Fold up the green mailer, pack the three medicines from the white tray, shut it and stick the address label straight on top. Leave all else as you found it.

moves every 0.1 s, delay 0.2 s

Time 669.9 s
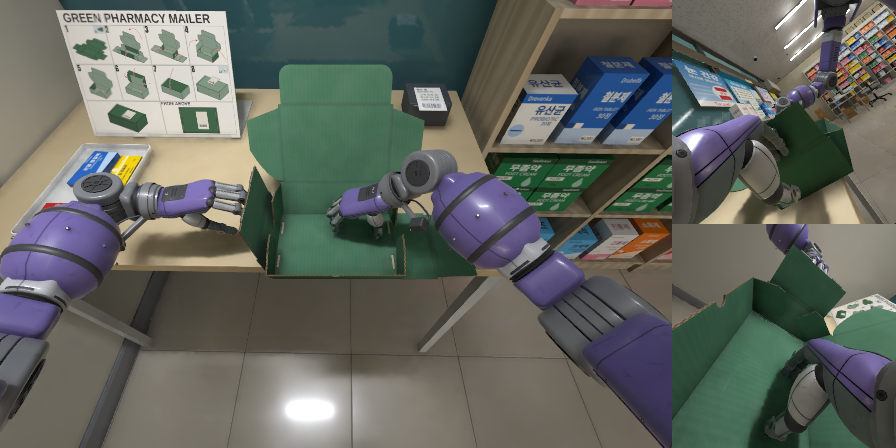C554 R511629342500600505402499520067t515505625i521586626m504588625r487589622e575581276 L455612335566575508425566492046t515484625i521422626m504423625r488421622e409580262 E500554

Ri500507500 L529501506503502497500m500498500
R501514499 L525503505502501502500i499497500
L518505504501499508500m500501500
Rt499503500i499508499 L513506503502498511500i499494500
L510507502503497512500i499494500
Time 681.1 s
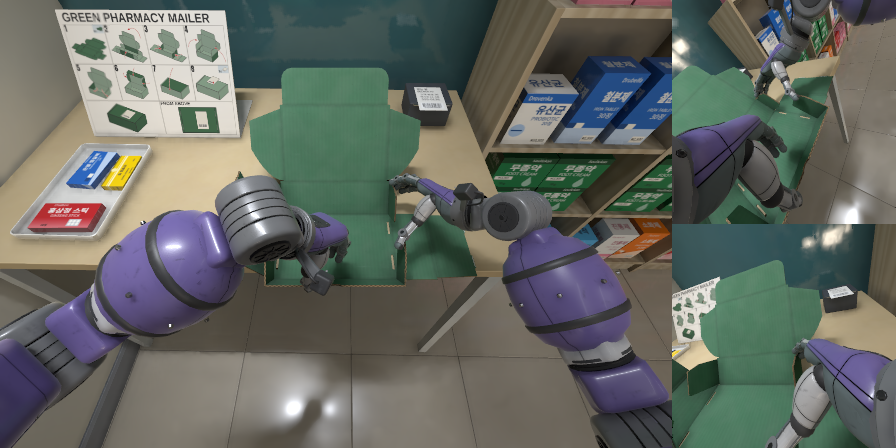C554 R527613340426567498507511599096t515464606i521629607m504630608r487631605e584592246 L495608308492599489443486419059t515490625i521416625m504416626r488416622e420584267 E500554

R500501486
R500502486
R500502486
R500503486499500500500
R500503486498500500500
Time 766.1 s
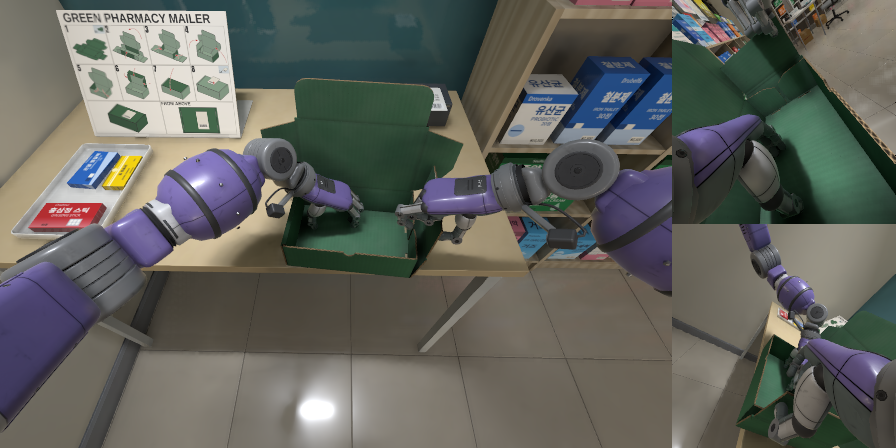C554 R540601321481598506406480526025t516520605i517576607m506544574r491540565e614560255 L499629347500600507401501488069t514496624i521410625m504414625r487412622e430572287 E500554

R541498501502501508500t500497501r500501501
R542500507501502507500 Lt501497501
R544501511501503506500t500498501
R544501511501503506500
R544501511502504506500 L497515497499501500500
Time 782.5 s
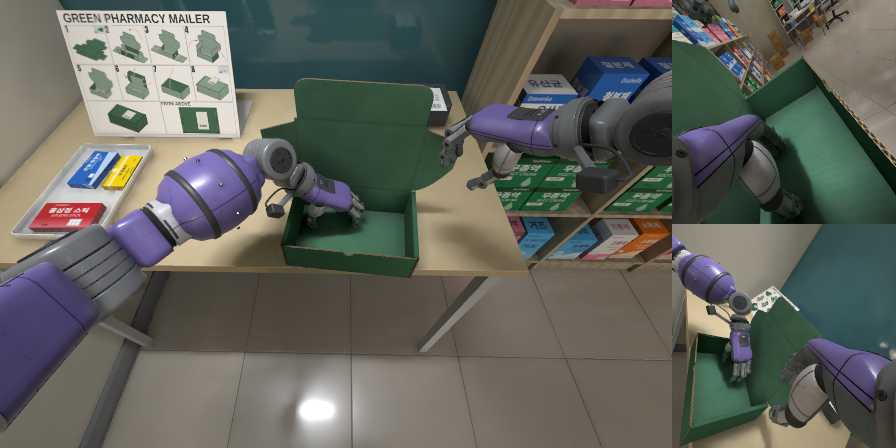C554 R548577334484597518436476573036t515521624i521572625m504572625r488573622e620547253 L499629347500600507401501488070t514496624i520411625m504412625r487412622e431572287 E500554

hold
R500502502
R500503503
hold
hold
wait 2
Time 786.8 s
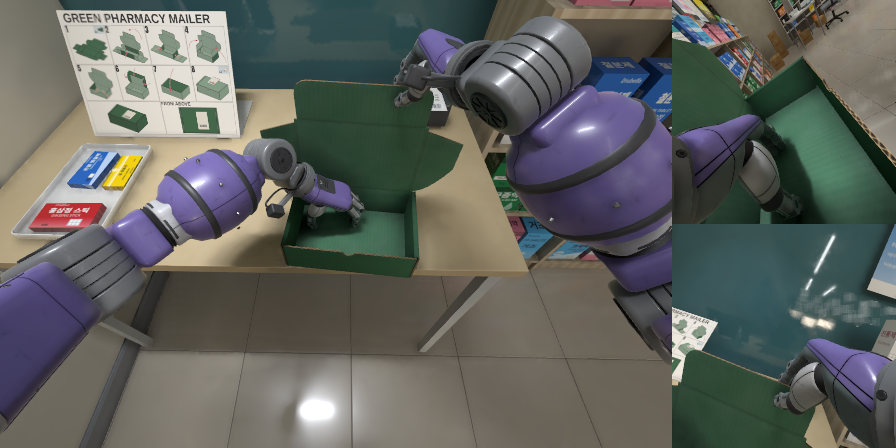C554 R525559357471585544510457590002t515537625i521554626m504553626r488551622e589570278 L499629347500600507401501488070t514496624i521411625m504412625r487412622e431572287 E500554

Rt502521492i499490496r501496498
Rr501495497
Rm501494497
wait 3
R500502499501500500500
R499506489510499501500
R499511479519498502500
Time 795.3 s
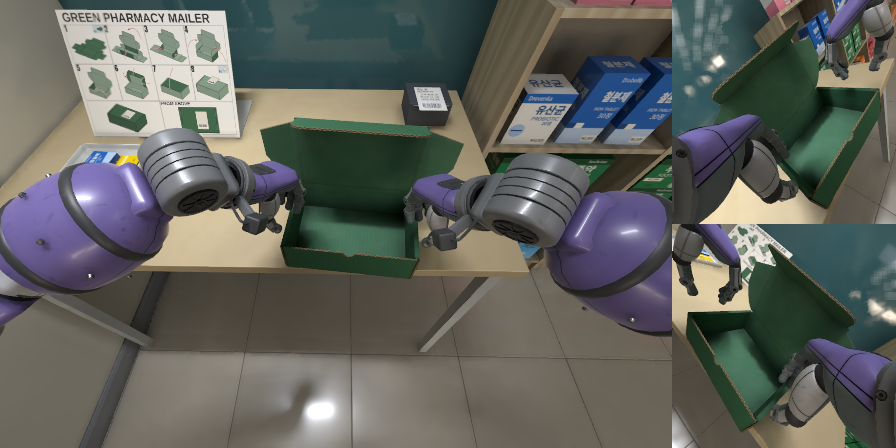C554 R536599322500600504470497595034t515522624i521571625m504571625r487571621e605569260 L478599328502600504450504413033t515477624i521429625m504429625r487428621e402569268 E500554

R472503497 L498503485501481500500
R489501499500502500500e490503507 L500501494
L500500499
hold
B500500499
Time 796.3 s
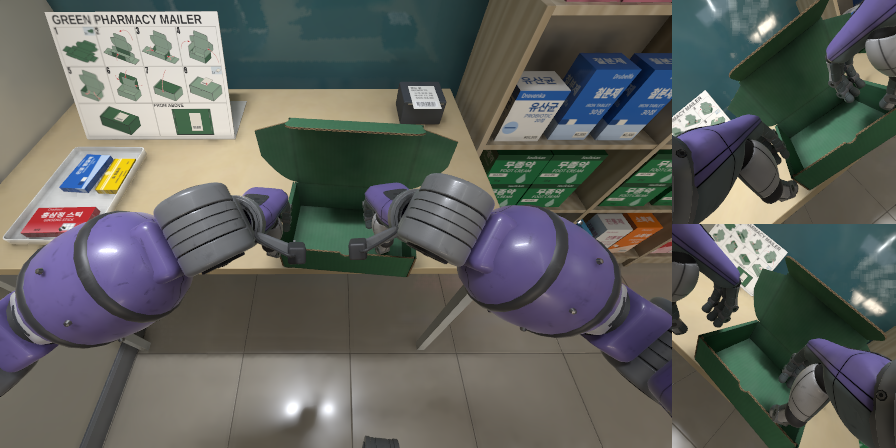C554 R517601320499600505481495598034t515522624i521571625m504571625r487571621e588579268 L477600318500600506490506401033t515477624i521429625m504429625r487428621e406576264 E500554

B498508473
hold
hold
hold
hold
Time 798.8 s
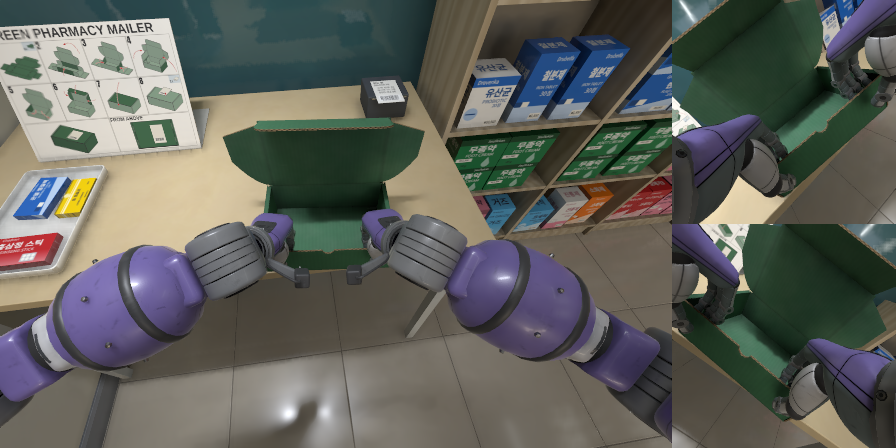C554 R517617320499600505482495598012t515533624i521563625m504557626r487558621e589583261 L477617319500600505490505401012t515468624i521439625m504443625r487442621e407580258 E500554

Rt500504500i500495500m500496500r500496500 Lt500496500i500505500m500504500r500504500
Rt499504500i500494500 Lt500496500i500505500
Rt499500500m500500499 Lt500496500i500505500m500501500
Ri500494500m500500499 Lt500496499i500503499m500502499r500504500
Rt500506498i500498499m500497499r500497500 Lt501489496i499506497m500505498
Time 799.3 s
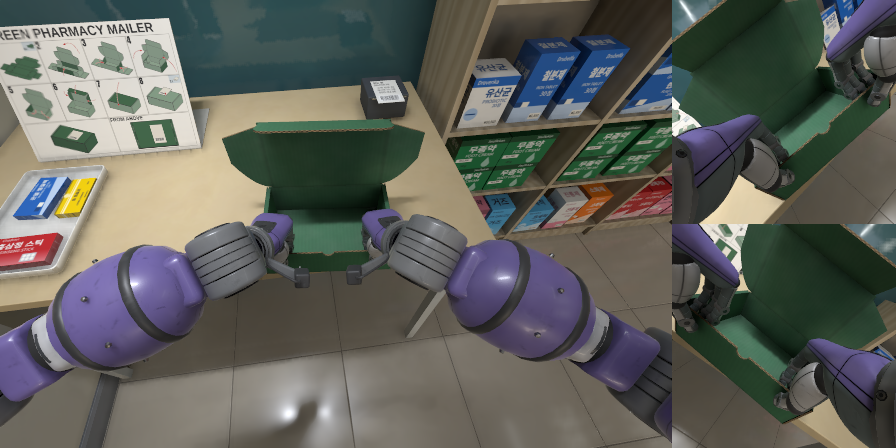C554 R517617320499600505482495598002t515538625i521557626m504552626r487551622e589583261 L476617319500600505490505401001t515463624i521446626m504448626r487449622e407580258 E500554

Rt501514495i500495497m500495498r500496500 Lt502482492i499510494m501507496
Rt502521492i500491495m500493497 Lt502481492i499511495r501503498
Rt502522492i499490496r501496498 Lt501481493i499511496m501507497r501504498
Rt502521492m501493497r501495498 Lt501481493
Lr501502499
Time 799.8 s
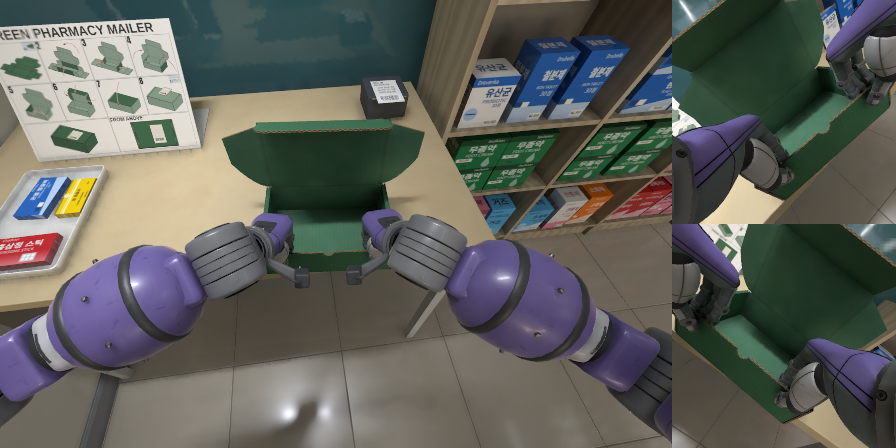C554 R517617320499600505482495598000t515539624i521553625m504551625r487549622e589583261 L476617319500600505490505401000t516461624i521447625m504449625r487452621e407580258 E500554

Li500511495r501503499
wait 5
R498500502 L499500502
R492500512500502500500 L493500513500501499500
R485500523500503500500 L485500526500502499500
R480500529500503500500e476501522 L481500534500503500500e491485510
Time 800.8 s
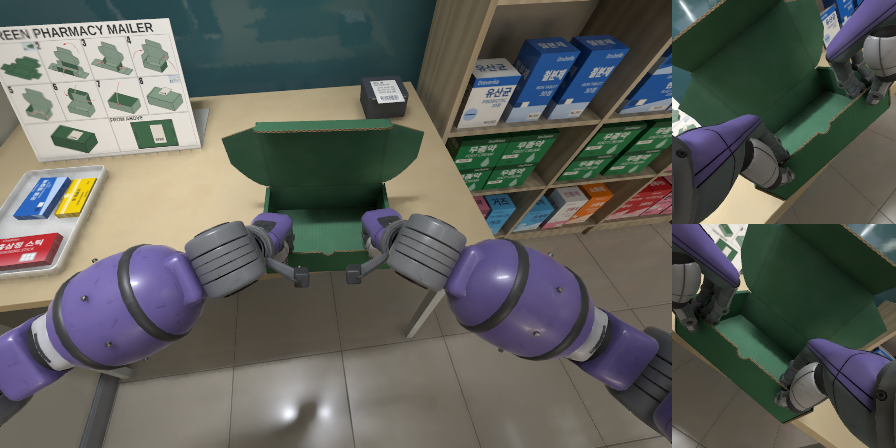C554 R517617321499600505482495598000t515539624i520553625m504551626r486549622e589583262 L476617319500600505490505401000t516461624i522448625m504450626r488452622e406580258 E500554

R480500530500503501500 L481500534500503500500e492486511
R480500530500503501500 L481500534500503500500e494487511
R482500526500503500500t501515494i500494497m500495497r501496498 L483500531t501485495i499508497m500505498r500502499
R488500518t500505498i500498499m500498499r501499499 L488500521500501500500t500495498i499503499m500502499r500501500
Rt500499500i500501500m500501500r500501500 Lt500501500i500499500m500499500r500499500
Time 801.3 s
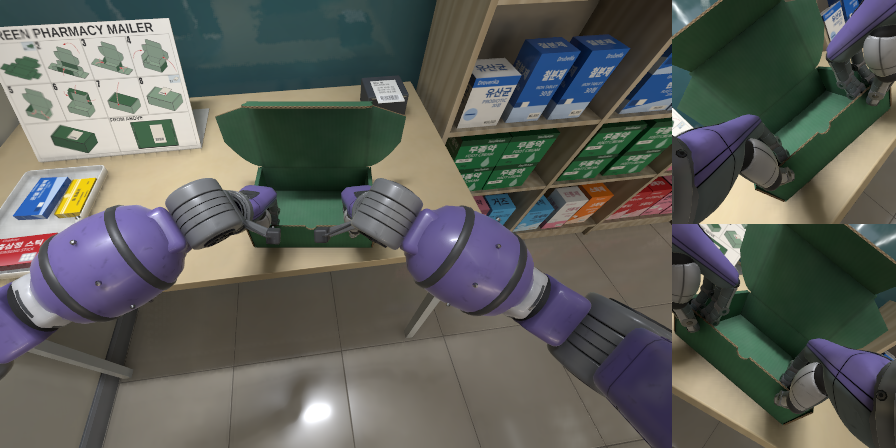C554 R507617335499600504487496599000t515539624i520553625m504551626r486549622e577584272 L467617336500600505485505401000t516461624i522448625m504450626r488452622e403574262 E500554

R500500500501501501500t500499500i500501500m500502500r500502500 Lt500501500i500499500m500498500r500499500
R500500499t500499500i500502500m500502500r500502500 Lt500501500i500498500m500498500r500498500
R500500500t500498500i500502500m500502500r500503500 Lt500502500i500498500m500498500r500497500
Rt500495500i500506500m500507500r500507500 Lt500505500i500494500m500493500r500493500
Rt500491500i500509501m500512500r500516501 Lt500509500i500490500m500488500r500485500
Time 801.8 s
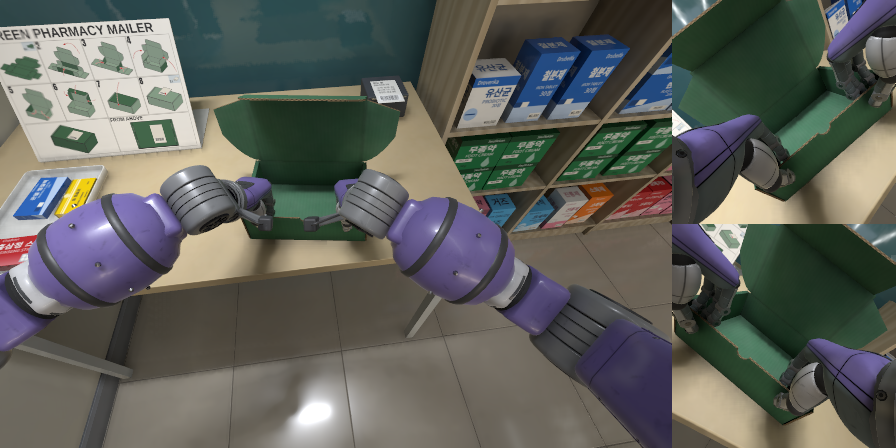C554 R505617339499600505488495599003t515537625i520555625m504553626r487551622e573584274 L465617339500600505484505401002t516464625i522445625m504448626r487450622e402573264 E500554

Rt500494500r500513500 Lt500506500
Rm500505500r501507499 Lt499503500
Ri501501500
hold
Li499500500
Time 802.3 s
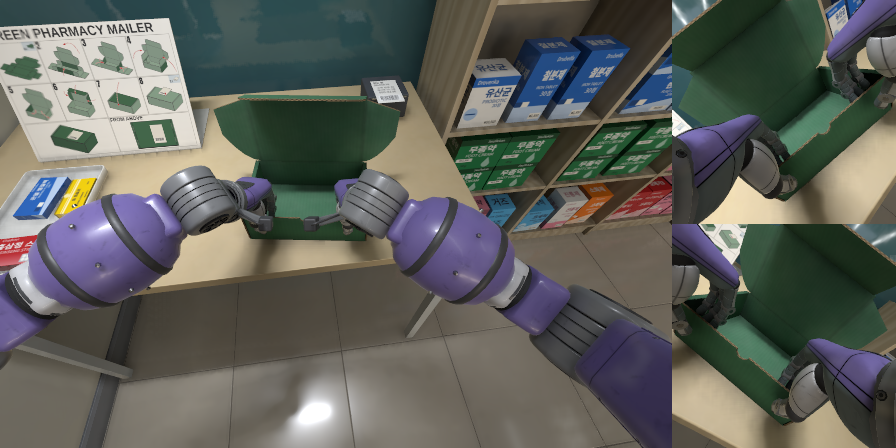C554 R505617339499600505489495599020t515529625i521564626m504565626r487566622e573584274 L465617339500600505484505401021t515471625i522435625m504435626r487435622e403573264 E500554

hold
Lm500500499
hold
R500497500t500498500i500502500m500502500r500501500 L500497500t500502500i500498500m500497500r500498499
R500484500t500493500i500508500m500507500r500507500 L500484500t500507500i500492500m500492500r500492499
R503468502500497500500t500499500i500502500m500501500r500501500 L497468502500503500500t500502500i500498500m500498500r500498500
R517458513499484499500t500496500i500504500m500504500r500504500 L483459514499516500500t500504500i500497500m500497500r500497500
R530459524498473499500 L472460525498527501500r500499500
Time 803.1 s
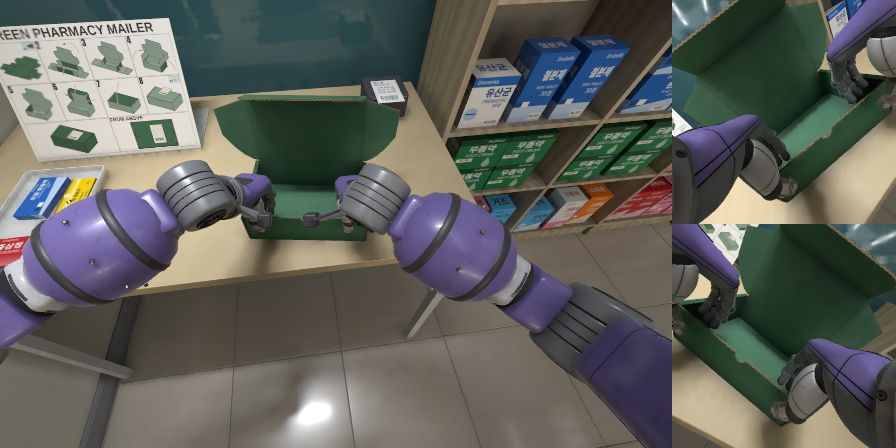C554 R505612339499600505488495599029t515525625i521569626m504569626r488569622e573583275 L465612339501600505484505401030t515475625i521430625m504430625r487430621e402572264 E500554

R524472520499479500500 L477472522499521500500
L490487510i500499500
R501499500499498500500 L498499501500502499500
hold
R500500501500500500500 L500500500500500500500
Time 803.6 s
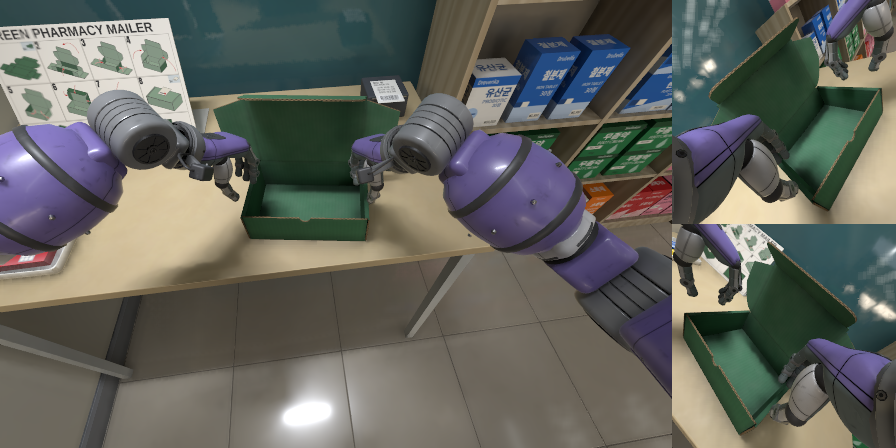C554 R514599345499600503462496592034t515523625i521571626m504571626r488572622e583573280 L456599347501600503457503410033t515478625i521429625m504429625r487429621e395560268 E500554

R501497500 L497501500500497500500t500502500i500498500m500498500r500498500
R506477496 L479501497500486500500t500507500i500492500m500492500r500492500
R513454493e512480509 L459502493499474500500t501513500i500487500m500487500r500487500
R516441492e514473512 L448502491499467500500t501516500i500484500m500484500r500485500
R517440491 L447503491499466500500t500514500i500487500m500487500r500487500
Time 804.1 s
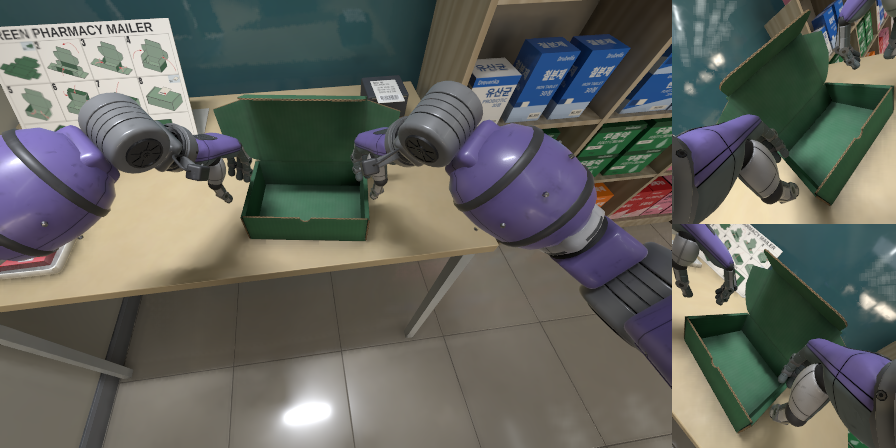C554 R515593344499600503462497592034t515523625i521571626m504571626r488572622e584572280 L451599346501600503469504405043t515482625i521424626m504424625r487423622e394560266 E500554

R516442492 L448503492500467500500
R519442491 L445504492500466500500
R528451485 L446503492499466500500e490491488
R540461479 L447503492499466500500
R547468476 L449503492499467500500
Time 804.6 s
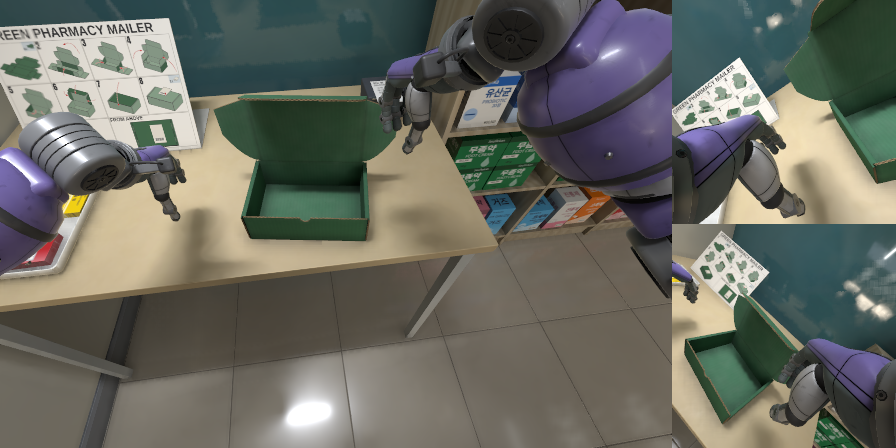C554 R525562340499600504462496592034t515523625i521571626m504571626r488572622e590558286 L423601341501600503529503404075t515498625i521408626m504408625r487408622e387557255 E500554

R546470477 L447503492499466500500
R528483486 L448502493499466500500
R511494495 L446503493499466500500
R501500500 L446504492499466501500
L447503492499467501500e502499506
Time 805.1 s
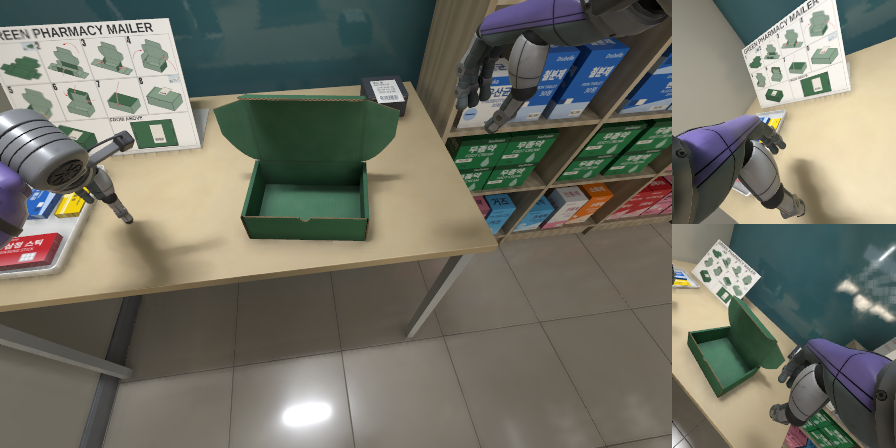C554 R544549330499600504462496592034t515523625i521571626m504571626r488572622e603550279 L395601337500600502579501438075t515499625i521408626m504408625r487408622e384554251 E500554

L447503492499466500500
L448503493499467500500
L447509494499472500500
L446513497500478500500
L444523500500487501500
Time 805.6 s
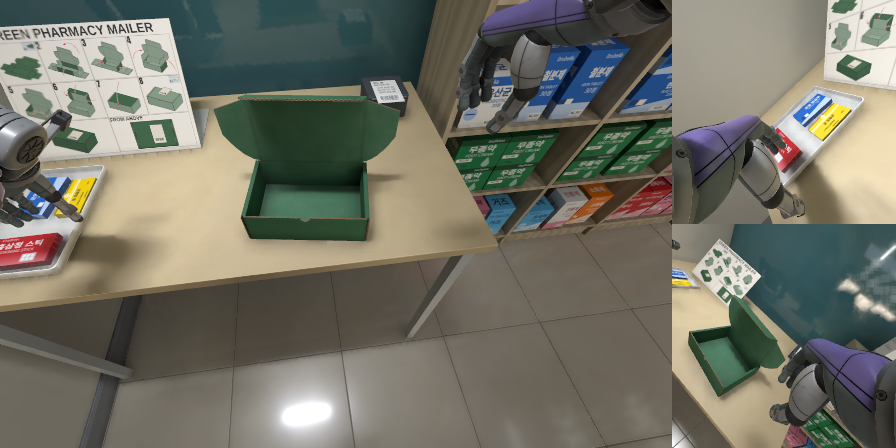C554 R544549330499600503462497592034t515523625i521571626m504571626r488572622e604549279 L370603333500600500599500488075t515499625i521408626m504408625r487408622e385555255 E500554

L446528503
L466521503
L487508502
hold
hold
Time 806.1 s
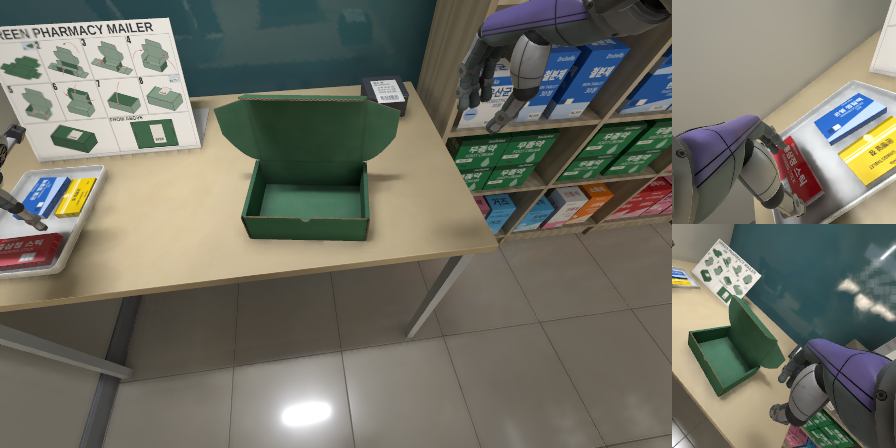C554 R544549330499600503462497592034t515523625i521571626m504571626r488572622e604549279 L344614332501600499600499510075t515499625i521408626m504408625r487408622e390557262 E500554

hold
hold
L500500501
R499500501 L500500501
hold
L500500501
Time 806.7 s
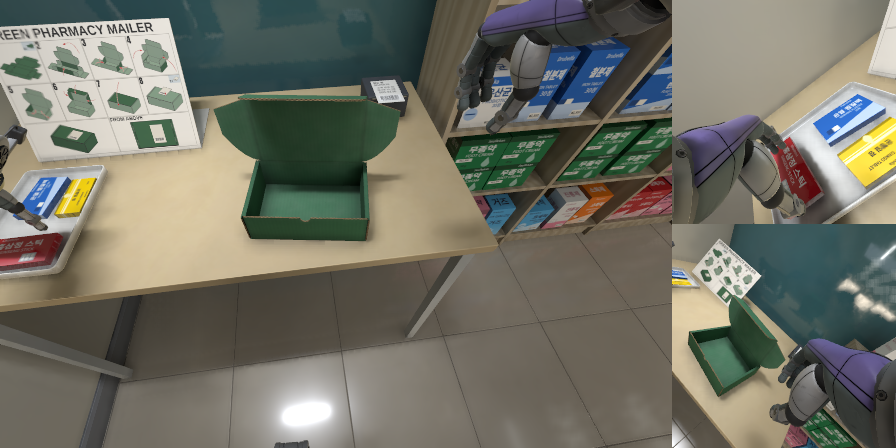C554 R544549330499600503462497592034t515523625i521571626m504571626r488572622e604549279 L344614333500600500600500509075t515499625i521408626m504408625r487408622e390557262 E500554

hold
hold
B502502500
B509508499
B519516497
B530524495
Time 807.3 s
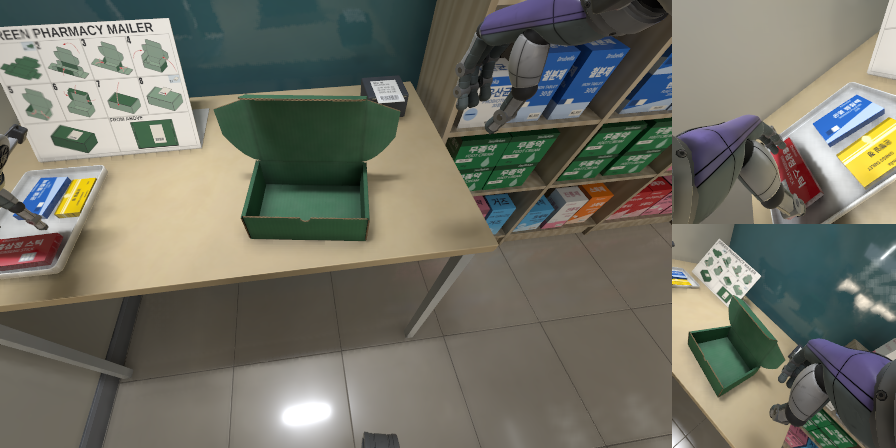C554 R543549331499600503462497592034t515523625i521571626m504571626r488572622e603550279 L344613333500600500600500509075t515499625i521408626m504408625r487408622e390557263 E500554

B536529495
B539532494
B538532494
B535529494
B528523496
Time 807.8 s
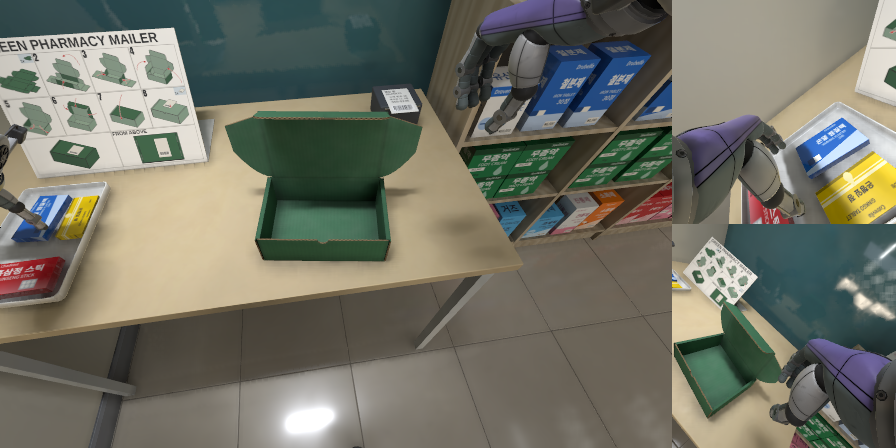C554 R543549330499600503462497592034t515523625i521571626m504571626r488572622e604549279 L344614333500600500600500509075t515499625i521408626m504408625r487408622e390557262 E500554

B519515497
B509507499
hold
R502499497
hold
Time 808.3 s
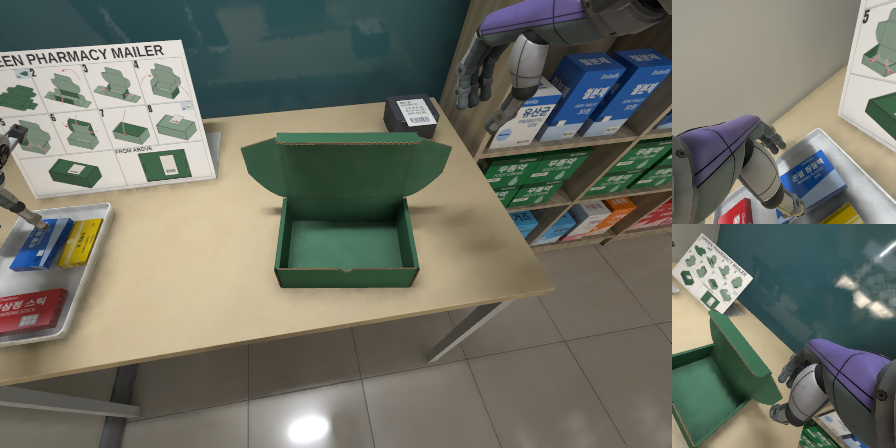C554 R543549330499600503462497592034t515523625i521571626m504571626r488572622e604549278 L345614333500600499600500509075t515499625i521408626m504408625r487408622e391557262 E500554

hold
hold
hold
hold
E507500
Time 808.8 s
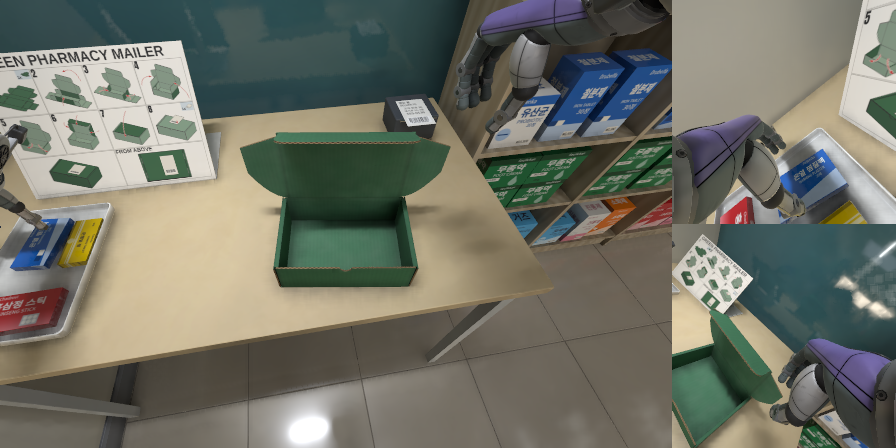C554 R543549330499600503462497592034t515523625i521571626m504571626r488572622e604549279 L344614333500600500600500509075t515499625i521408626m504408625r487408622e390557262 E500554

E529500
E562499
E596498
E620497
E630497
E622497
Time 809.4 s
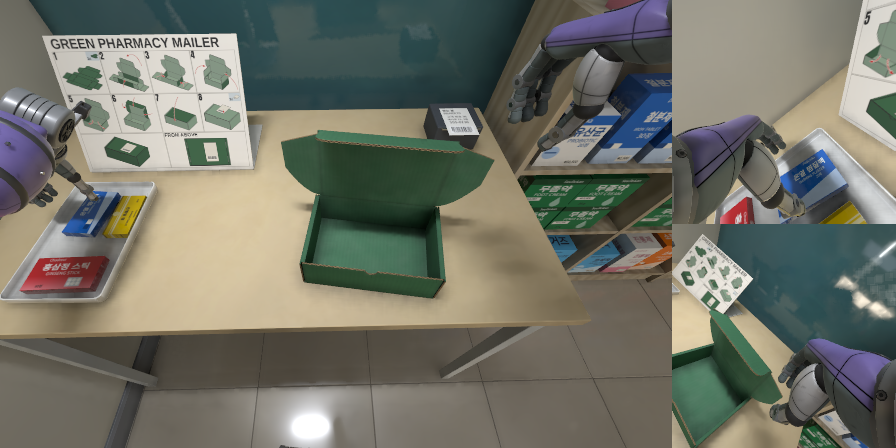C554 R562549320499600503480497598034t515523625i521571626m504571626r488572622e611549258 L367614361500600500599500489075t515499625i521408626m504408625r487408622e398557283 E511554

E595498
E558499
hold
hold
hold
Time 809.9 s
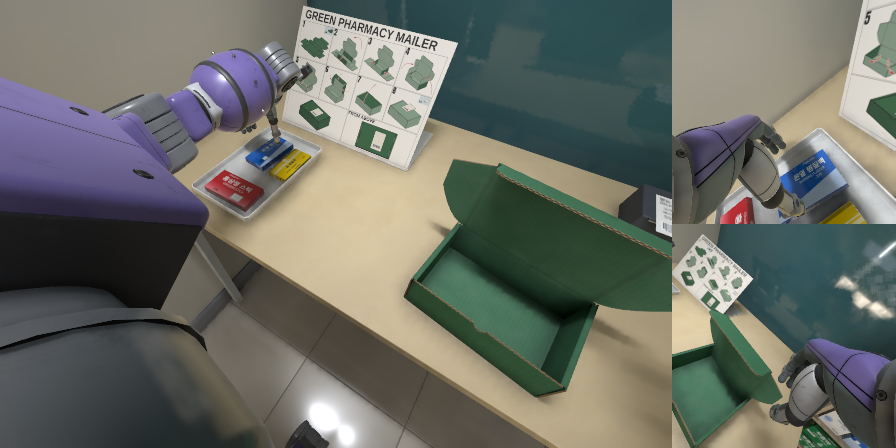C553 R600549273501600503536497593034t515523625i521571626m504571626r488572622e607550194 L458614413500600500578500437075t515499625i521408626m504408625r487408622e442557330 E544553

hold
hold
hold
L501519499500501500500
L501536498
L501535498500501500500
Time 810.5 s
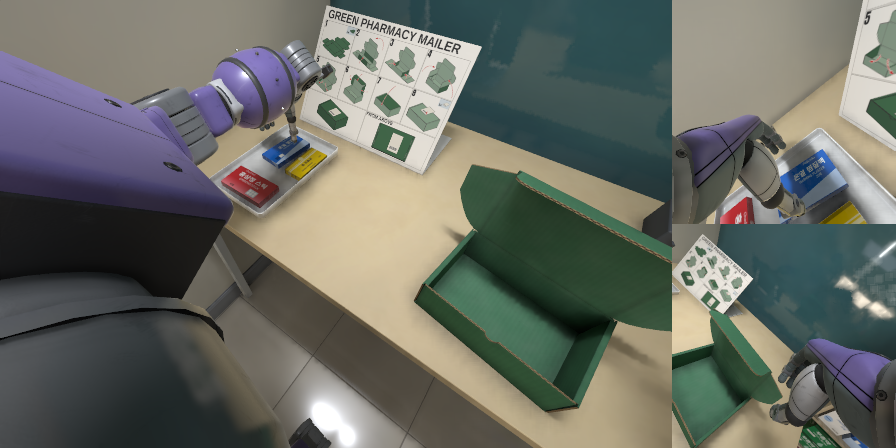C553 R601549270501600503540497592034t515523625i521571626m504571626r488572622e606550191 L464614414500600500576500435075t515499625i521408626m504408625r487408622e446557332 E546553

L500520500
L500512500
L500510500t500499500i500502500m500503500r500503500
L500506500t500493500i500508500m500508500r500509500
Lt500490500i500511500m500511500r500511500
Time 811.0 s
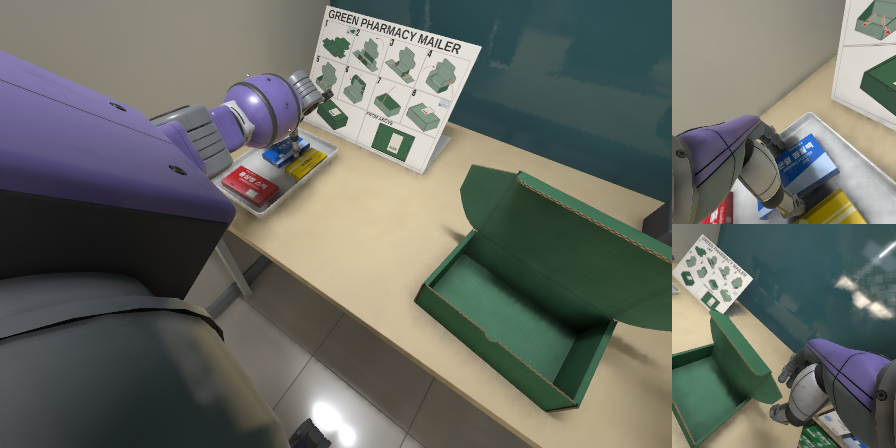C553 R601549270501600503540497592034t515523625i521571626m504571626r488572622e606550191 L465627414500600500575500434075t515499625i521408626m504408625r487408622e450562331 E546553

Lt500490500i500504500m500505500r500505500
Lt500502500m500500499r500504500
Lt500497500i500501500m500500499r500501500
Lt500492500i500505500m500503500
Lt500488500i500506500r500502500
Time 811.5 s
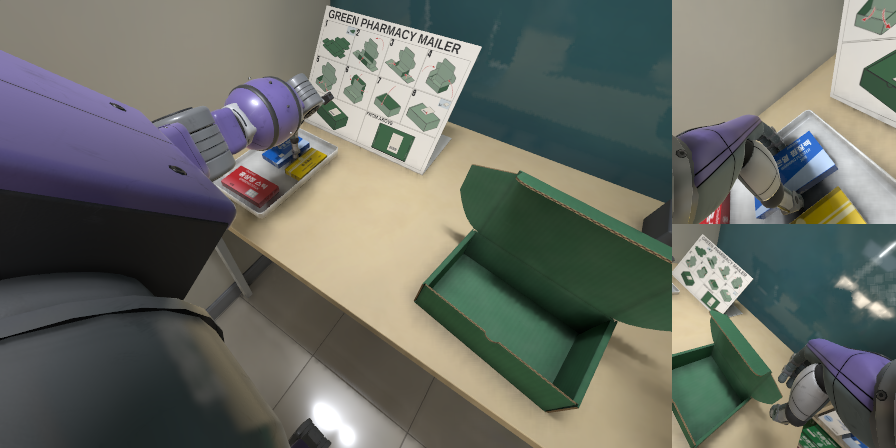C553 R601549270501600503540497592034t515523625i521571626m504571626r488572622e606550191 L465629414500600500575500434063t515493625i521415626m504416625r487417622e451562331 E546553

Lm500503500
Lt500489499i500507499m500504499
hold
hold
Lr501502500
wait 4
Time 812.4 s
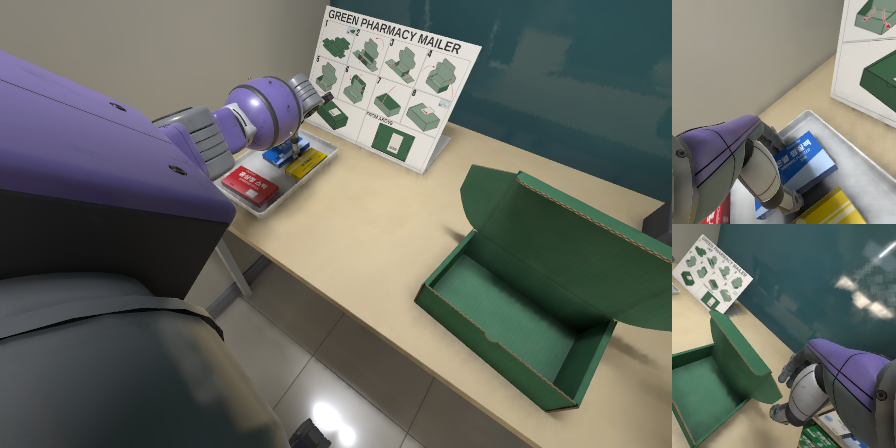C553 R601549270501600503540497592034t515523625i521571626m504571626r488572622e606550191 L465628414500600500575500434060t515493624i521417625m504417625r488418622e451562331 E546553

hold
L500499500
L500494500
L500485500
L500471500
L499461500
L500471500
L500489500
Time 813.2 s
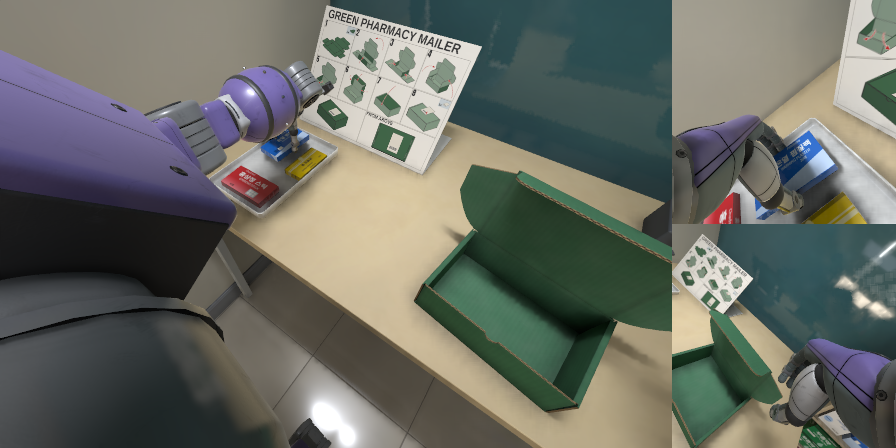C553 R601549270501600503540497592034t515523625i521571626m504571626r488572622e606550191 L465622414500600500575500434060t515493624i521418625m504417625r488418622e448560331 E546553

hold
hold
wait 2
L500500499
hold
hold
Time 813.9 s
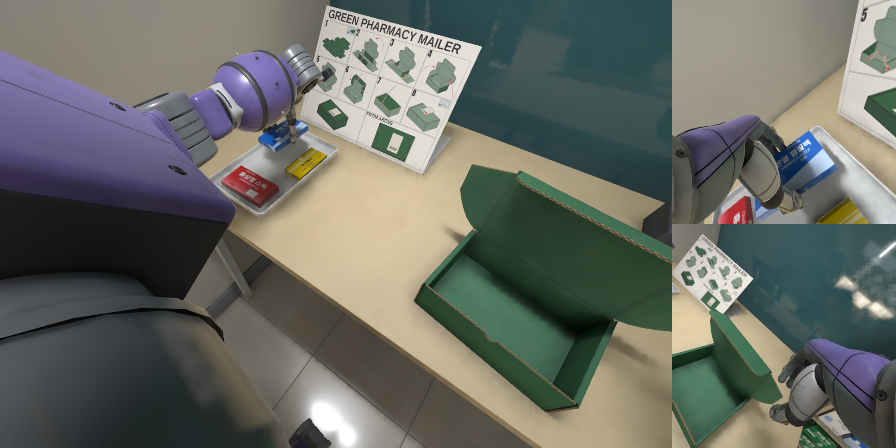C553 R601549270501600503540497592034t515523625i521571626m504571626r488572622e606550191 L465615414500600500575500434060t515493624i521418625m504417625r488418622e445558332 E546553

hold
L514486484500509500500
L528473466500518500500e463488493
L536472454500524500500e462484492
L539481451499525500500e472486493
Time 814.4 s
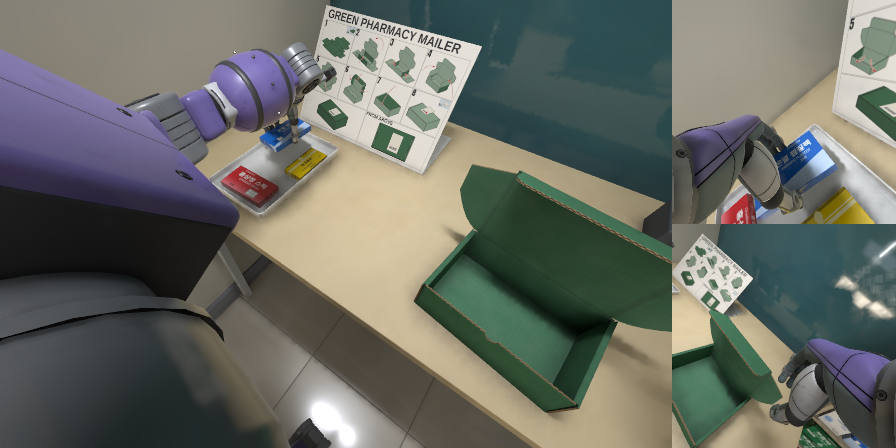C553 R601549270501600503539497592034t515523625i521571626m504571626r488572622e606550190 L468611409500600500569500428060t515493624i521418625m504417625r488418622e442558331 E546553

L543489449499526500500
L543496449499525500500
L544498447499526499500
L543498447499526499500
L543499447499526500500
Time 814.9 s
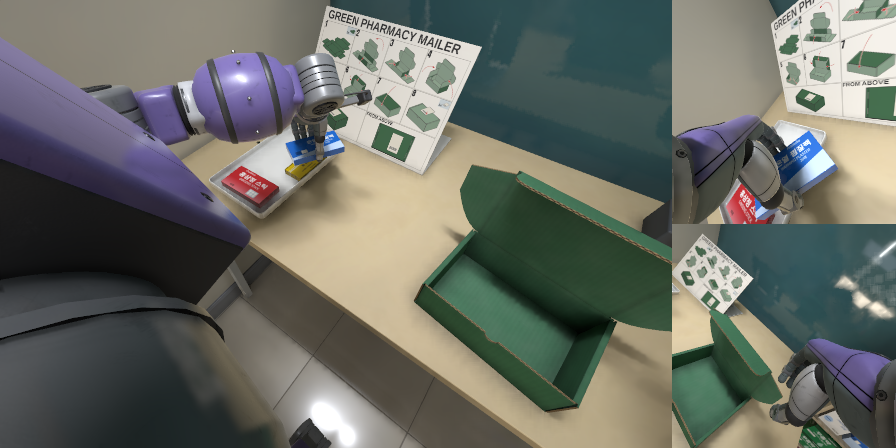C553 R601549270501600503540497592034t515523625i521571626m504571626r488572622e606550190 L487604387499600501535501407060t515493624i521418625m504417625r488418622e429553328 E546553

L543498448499525500500e509509501
L545498447499526500500e513512502
L544498447499526500500e517515501
L544499447499526500500e522518500
L544498447499526500500e526519500
